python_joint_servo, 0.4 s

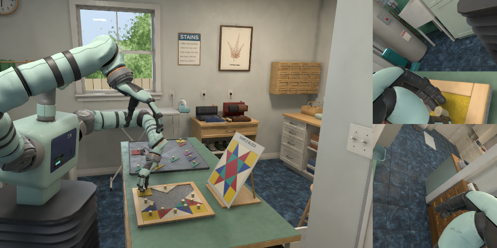R joints 143 83 -100 94 -120 109 -158, 499 -309 1286, 0 0 -100, 94 -34 0, 81, tips 13 -10 103, 18 89 104, 3 90 105. L joints 82 57 -78 109 131 -59 -33, 405 62 920, -3 -3 -100, 27 96 -4, 15, tips 12 -25 105, 20 -53 106, 6 -54 105. Torso joints 233. Base. Camera 658 -953 1447, -7 97 -23, 100 8 1
right.servo_j([2.500, 1.448, -1.744, 1.649, -2.088, 1.894, -2.764])
right.gripper.move(0.081)
right.move_thumb(0.013, -0.010, 0.103)
right.move_index(0.018, 0.089, 0.104)
right.move_middle(0.003, 0.090, 0.105)
left.servo_j([1.426, 1.003, -1.362, 1.908, 2.287, -1.035, -0.582])
left.gripper.move(0.015)
left.move_thumb(0.012, -0.025, 0.105)
left.move_index(0.020, -0.053, 0.106)
left.move_middle(0.006, -0.054, 0.105)
torso.move(0.233)
base.move(0.000, 0.000, 0.000)

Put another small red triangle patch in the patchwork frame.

left.servo_j([1.467, 1.067, -1.334, 1.928, 2.338, -1.061, -0.531])
left.gripper.move(0.033)
left.move_thumb(0.012, -0.017, 0.105)
left.move_index(0.020, -0.062, 0.106)
left.move_middle(0.006, -0.062, 0.105)
